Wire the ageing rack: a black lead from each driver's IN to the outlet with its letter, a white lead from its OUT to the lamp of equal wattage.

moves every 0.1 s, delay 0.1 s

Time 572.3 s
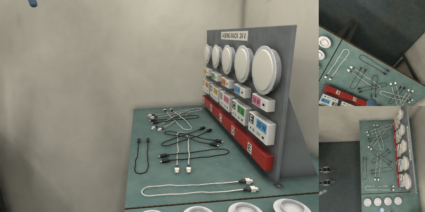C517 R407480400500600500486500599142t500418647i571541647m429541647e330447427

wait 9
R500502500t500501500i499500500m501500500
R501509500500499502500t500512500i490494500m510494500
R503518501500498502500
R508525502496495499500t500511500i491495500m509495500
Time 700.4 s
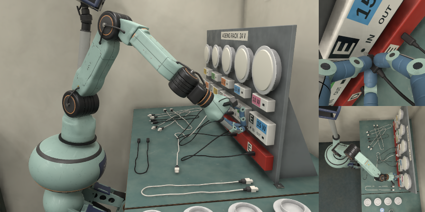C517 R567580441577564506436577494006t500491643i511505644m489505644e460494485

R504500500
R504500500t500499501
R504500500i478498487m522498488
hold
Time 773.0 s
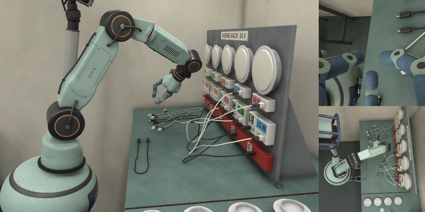C517 R496577531438572531568569475024t500480647i517510647m483510647e466495472

R519534529497480496500
R516538524497484498500
R509536516498491500500
R503532510498496502500
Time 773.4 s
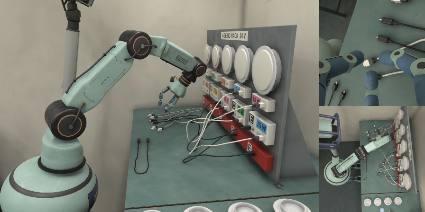C517 R503593545436576507576565497024t500480647i517510647m483510647e479516491

R498525505498499502500
R497517502499500502500
R497509500
hold
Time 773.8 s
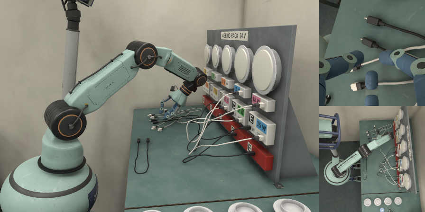C517 R502603547433574503574567497024t500480647i517510647m483510647e482522494

R500500500500500500500
hold
hold
R495502501500498500500
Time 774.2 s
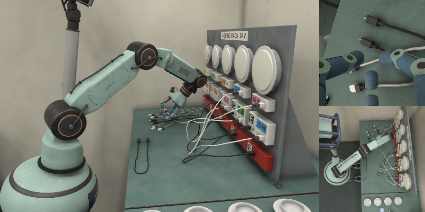C517 R502603547433574503574567497024t500480647i517510647m483510647e482522494

R490504502500495500500
R487506503499493500500
R486507503499492500500
R486507503500493500500
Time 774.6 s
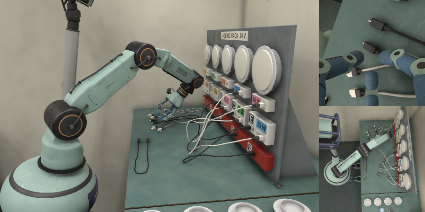C517 R497606548433574496574567504024t500480647i517510647m483510647e480522497

R486507502500495500500
R487506501
R489505500
R493505499
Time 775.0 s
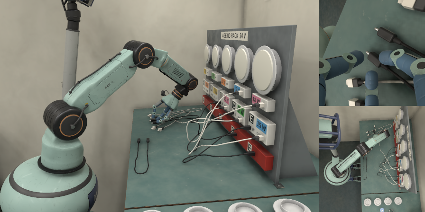C517 R491609548433574493574567507024t500480647i517510647m483510647e478520498

R497506500
R499505500
R500504500
hold
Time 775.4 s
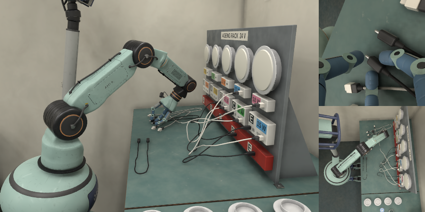C517 R490610548433574493574567507024t500480647i517509647m483510647e478520498

hold
Ri501502500
hold
Rt500501500i499501500
R500501500t500505498i493497498m506498498
R500502500t500511495i486493493m513493493
Rt500516492i480489488m520489489
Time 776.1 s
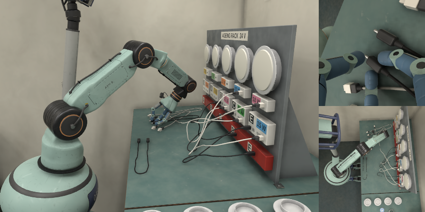C517 R491611548433574493574567507018t500482646i514508646m485508646e478521498

Rt500511495i485492492m515492492
R500501500t500508496i484493491m516494491
Rt500507497i483493491m517494491
R500502500t500507497i482493490m518493490
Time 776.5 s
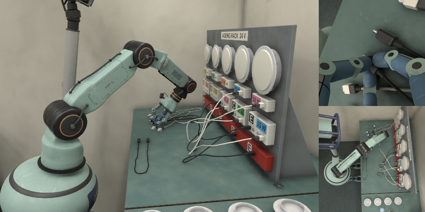C517 R491612548433574493574567507006t500492642i511503644m488504644e478521499

R500503500t500507497
Rt500508496
R499504500i482493489
hold
hold
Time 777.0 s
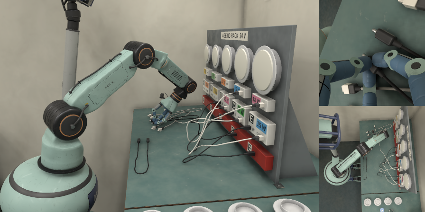C517 R491612548433574494574567507006t500491642i511503644m488503644e479521499

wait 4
R499502500
R499498500
R499493500
R500489500m519493489
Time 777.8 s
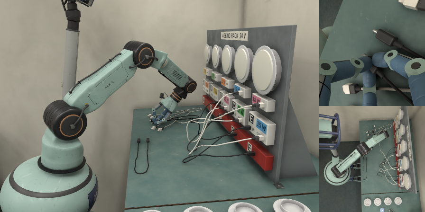C517 R490610548433574493574567507005t500492642i511503644m488503644e478520498

R502486500
R504483500
R504483500
R503485500
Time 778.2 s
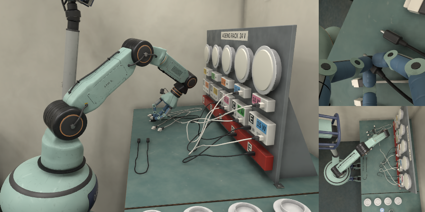C517 R492604548433574493574567507005t500492642i511503644m488503644e477518497

R503489500
R501495500
hold
hold
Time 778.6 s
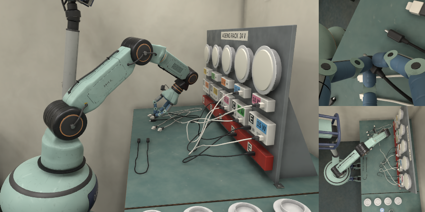C517 R492601548433574493574567507005t500492642i511503644m488503644e477517497

R504492503502501498500
R507484505504503496500
R508482506506508496500
R507485506508513496500
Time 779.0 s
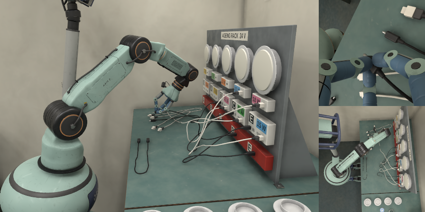C517 R495595550436577501577564506005t500492642i511503644m488503644e475514494

R507488507509518496500
R506490507509522497500
R506492508508525498500
R506494508508526499500
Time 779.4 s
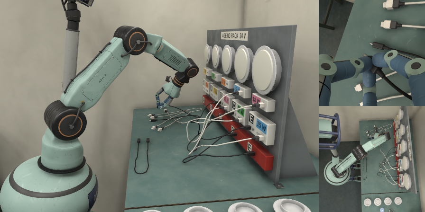C517 R498591554445578531579560489005t500492642i511503644m488503644e471504485

R506495508507527499500
R506497508506527500500
R507498509505527500500
R507499510504527500500
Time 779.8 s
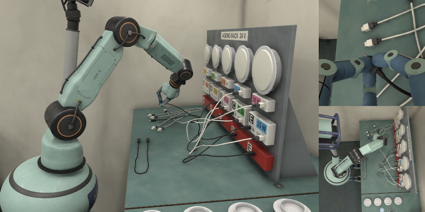C517 R501589559463574557569563463005t500492642i511503644m488503644e465497478

R507499510503527501500
R507500510503528501500
R508502510503527501500
R509502510502527501500
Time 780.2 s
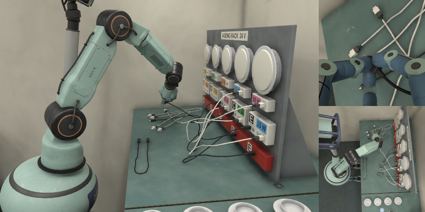C517 R505590564489570570548566442005t500492642i511503644m488503644e460492474

R510502511501527502500
R511502512500527502500
R512503512500527502500
R511503511499526501500
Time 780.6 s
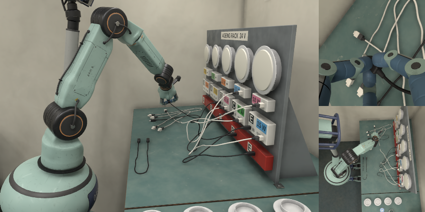C517 R510590569512570570522567429005t500492642i511503644m488503644e457491475

R512503511499525502500
R512503511500522502500
R510503508500518501500
R508501507500514500500
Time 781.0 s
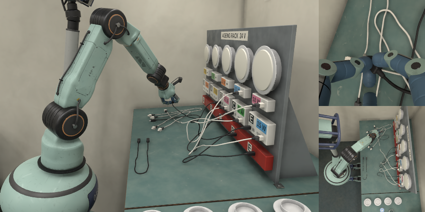C517 R515592573534572561493567426005t500492642i511503644m488503644e455491479

R508500507501512499500
R508501507502512500500
R511503508503517500500
R515504510503523499500
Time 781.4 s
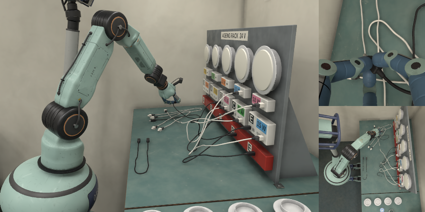C517 R519593576545571554478568430005t500492642i511503644m488503644e455493483

R518505512503526499500
R520505513504527499500
R522504513504527499500
R523504512504528499500
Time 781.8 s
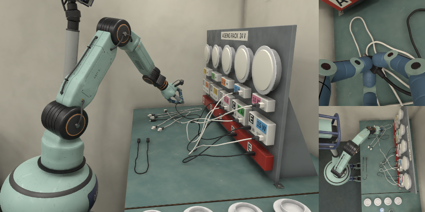C517 R529595581565568533451572450005t500492642i511503644m488503644e457501497

R524505511505527499500
R525504511506527499500
R526504510506525499500
R526504509507523498500
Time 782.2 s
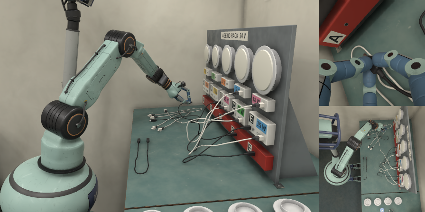C517 R540597586574566510437575479005t500492642i511503644m488503644e460513510

R527503508507517497500
R529503506506511497500
R526502504504507497500
R520501502503503497500
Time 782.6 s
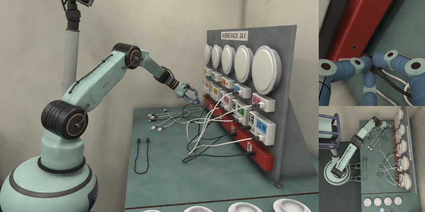C517 R552599588577563500437577499005t500492642i511503644m488503644e465526517

R511499501502501498500
R504499500
hold
hold
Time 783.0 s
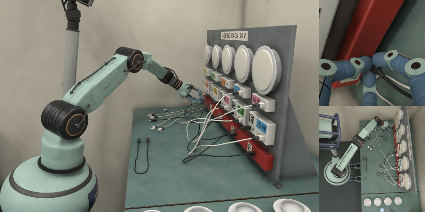C517 R555599589578562501438578501005t500492642i511503644m488503644e466528517

R500500501
R500501502
R499501503499500500500
R499501503
R500501503
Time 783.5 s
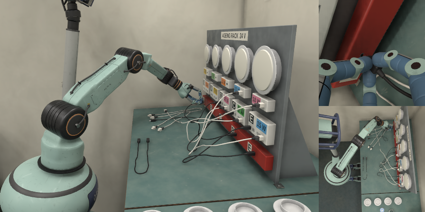C517 R555599590579562500438579500005t500492642i511503644m488503644e466529518

R500501502
R501501501
R502500501
R503500501
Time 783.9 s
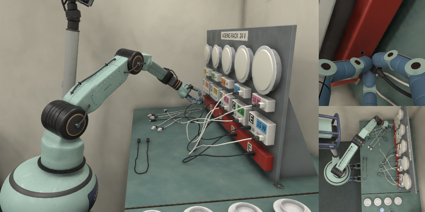C517 R555599590579562500438579500005t500492642i511503644m488503644e466530519

R504500500
R504500499
R504501500
hold
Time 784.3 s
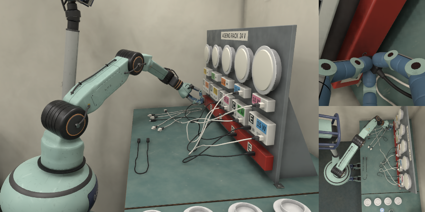C517 R556599590579562500438579500005t500492642i511503644m488503644e466531519

hold
hold
R505502499t500513492i474488481m526489481
R507503499t500515491i473487479m528488479
R508503499i472486479m528487479
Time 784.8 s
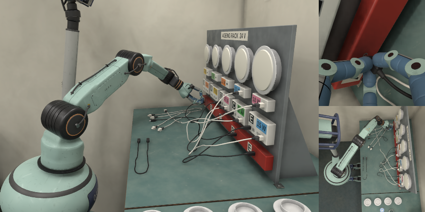C517 R557599591579562500438579500005t500493642i511503644m488504644e466531519

R508504499
R509504499m528487479
R510504499
hold
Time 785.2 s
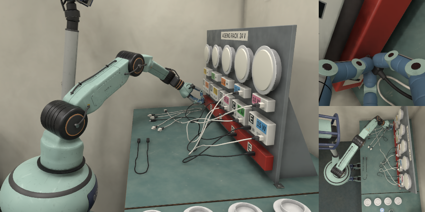C517 R558599591579562500438579500004t500494641i511504644m488504644e467532519

hold
R506505499
hold
Rt500513492i473487480m527488481
R504503499t500511493i475488482m525489483
R503502499t500510494i476489484m524489484
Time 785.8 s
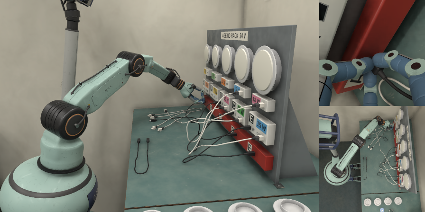C517 R559599591579562500438579500004t500494641i511504644m488504644e467533519

R501501499i477490485m523490485
R499501499t500509494i478490485
Rt500509495i478490486m522491486
Ri479491486
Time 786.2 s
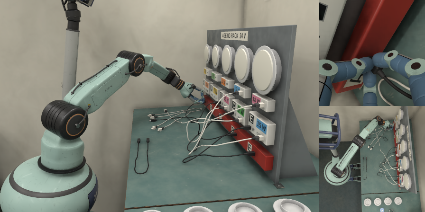C517 R558599590579562500438579500004t500493642i511503644m488503644e467532519

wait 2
Rt500505497i489495494m511496494
Rt500500499i499500500m501500500
R499500499t500498500i502501500m498501500
Rt500496500i503502500m497502500
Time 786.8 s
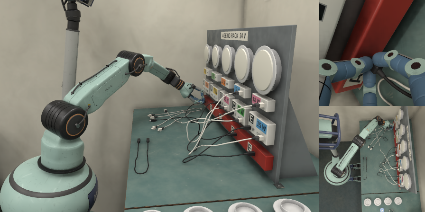C517 R558599590579562500438579500007t500492642i512503645m486504645e467532519

R500500500t500492502i506505500m496504500
Rt500489503i506506501m495507501
Rt500490504
Ri503504502m498504502
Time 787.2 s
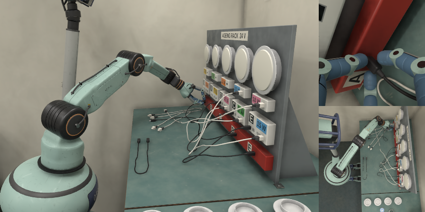C517 R558599590579562500438579500020t500485644i517508645m482509645e467531519

Rt500492503
R500498500t500491503
R499498500t500490503
Rt500490504
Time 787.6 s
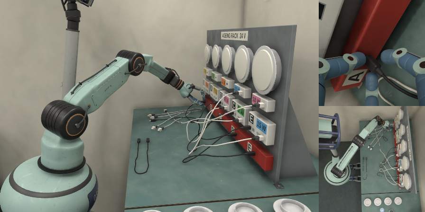C517 R557599590578562500438578500026t500482645i519511647m480511647e467531519

Rt500491504
R502499500t500491504
Rt500490504
R499496500500499500500t500499501i496498499m504498499
R492491499499496500500t500504499i492495497m508495497
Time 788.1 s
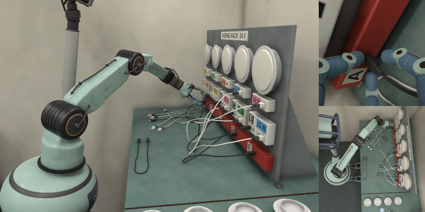C517 R557599590578562500438578500027t500480646i519511647m481511647e466531519

R484485496497493501500t500509496i487493494m513493494
R477482493495489501500t500501500i501501501m499500501
R472481487494484501500
R469480479493479501500m493504503
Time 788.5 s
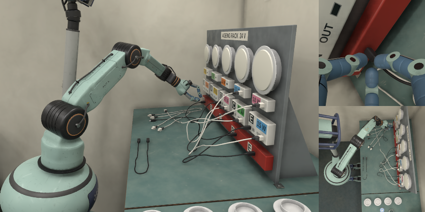C517 R549592588578562508439578487013t500484645i512507644m488507644e462515510

R467480471493476501500m497502501
R468482463493475501500
R470485458493474501500
R472488453494473501500
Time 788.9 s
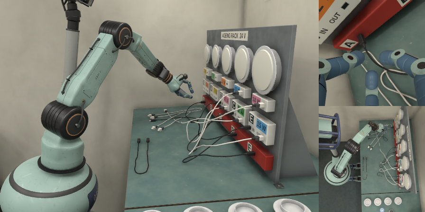C517 R537585577572564526447576462023t500480647i517510647m483510646e457499494

R474491450494474501500
R477493450494476501500
R480495454495479501500
R484497460496483501500
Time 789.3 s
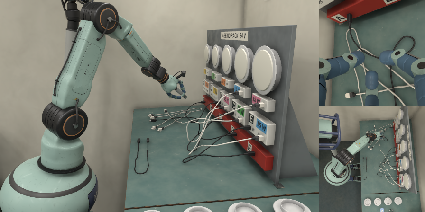C517 R526580556558567546467571438023t500480647i517510647m483510646e448485470

R487499464497486501500
R488500466498487500500
R489501467498488498500
R487501461499487498500
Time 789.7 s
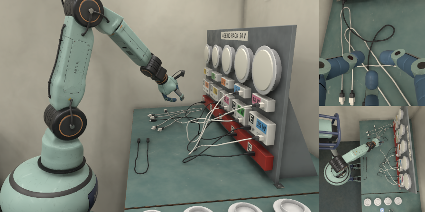C517 R519578539546570555482568429023t500480647i517510647m483510646e439481458

R484500452498484498500
R482500444497482498500
R482502443496483500500
R483504443496484502500
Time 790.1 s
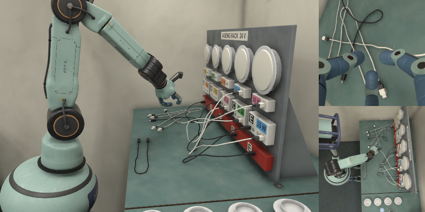C517 R512578516533569564505567426023t500480647i517510647m483510646e427478452

R483505443496485504500
R484507443496486507500
R485509443497488510500
R486511446498491511500
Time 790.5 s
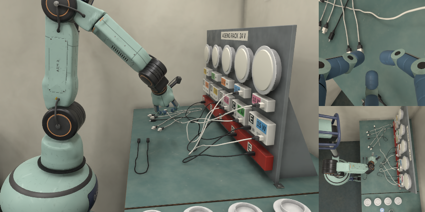C517 R505579494517573566516564425023t500480647i517510647m483510646e427478454

R487513449499494512500
R489514456500498511500
R491514463500502509500
R493512472500504507500
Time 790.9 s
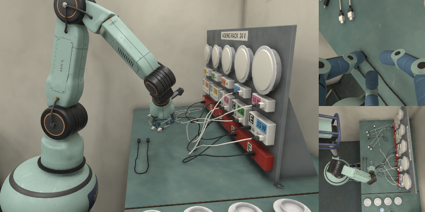C517 R499585470499574567511567426023t500480647i517510647m483510646e440481451

R496509480500505505500
R498506488499504503500
hold
hold
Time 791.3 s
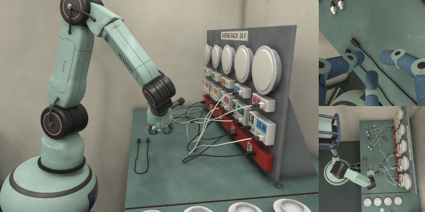C517 R498588462498574567502567426023t500480647i517510647m483510646e442482450

hold
B499503500
B495509500
B490517501
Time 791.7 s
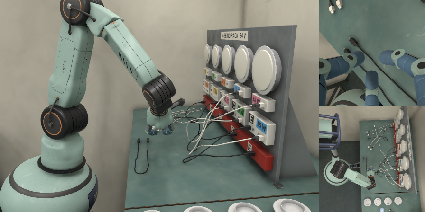C517 R498588463498574567502567426023t500480647i517510647m483510646e441482451

B486524501
R499500501 B484528501
B483530501
B484528501
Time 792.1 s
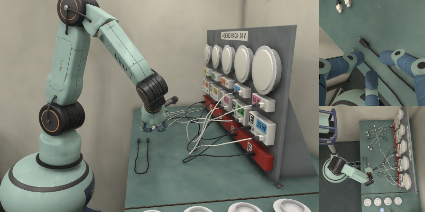C517 R490588473498574567503567426023t500480647i517510647m483510646e434482462

B486524501
B490517501
B495509501
hold
